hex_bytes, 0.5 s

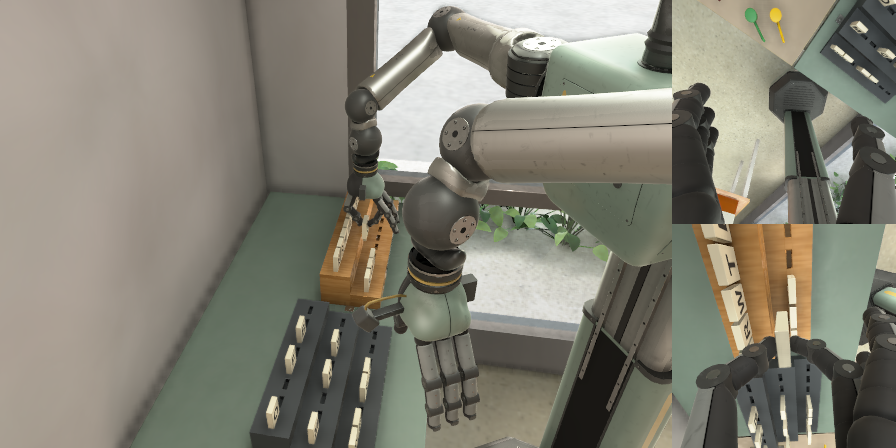R 56 804 1142, 1 100 1, 98 0 -19, 6, tips 0 -13 144, 23 78 145, 0 11 146, -23 80 145. L 99 546 456, 0 100 0, -31 0 95, 126, tips 0 76 145, 23 -74 147, 0 -74 147, -23 -74 147. Base. Camera 1796, -1 58 82, 100 2 0

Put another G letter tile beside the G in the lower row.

B218B6ADF7F17F57FEFFF8008008008008008008008008008008008007FC8007FF800800800000800800800800800800800800800800800800800800800
